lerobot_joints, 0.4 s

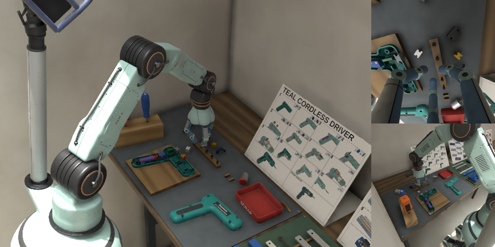R joints -18 30 95 -6 50 65, 476 154 64, -3 -5 -100, 73 -68 1, 25, tips 0 -21 146, 18 10 147, -17 10 146. Torso joints 256. Base. Camera -339 -1124 1263, 41 69 -59, 86 -51 0
{"j1.pos": -18.4, "j2.pos": 30.3, "j3.pos": 94.6, "j4.pos": -6.5, "j5.pos": 49.6, "j6.pos": 65.5, "grip.pos": 17, "thumb_x.pos": 0.0, "thumb_y.pos": -20.9, "thumb_z.pos": 146.4, "index_x.pos": 18.1, "index_y.pos": 10.5, "index_z.pos": 146.9, "middle_x.pos": -16.6, "middle_y.pos": 9.6, "middle_z.pos": 146.4, "t1.pos": 255.7, "forward.pos": 0.0, "left.pos": 0.0, "turn_left.pos": 0.0}

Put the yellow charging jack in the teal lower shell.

{"j1.pos": -16.2, "j2.pos": 40.9, "j3.pos": 74.4, "j4.pos": -4.6, "j5.pos": 59.3, "j6.pos": 41.4, "grip.pos": 17, "thumb_x.pos": 0.0, "thumb_y.pos": -20.8, "thumb_z.pos": 146.1, "index_x.pos": 18.1, "index_y.pos": 10.4, "index_z.pos": 146.9, "middle_x.pos": -16.2, "middle_y.pos": 9.7, "middle_z.pos": 146.3, "t1.pos": 255.7, "forward.pos": -0.1, "left.pos": 0.0, "turn_left.pos": 0.0}
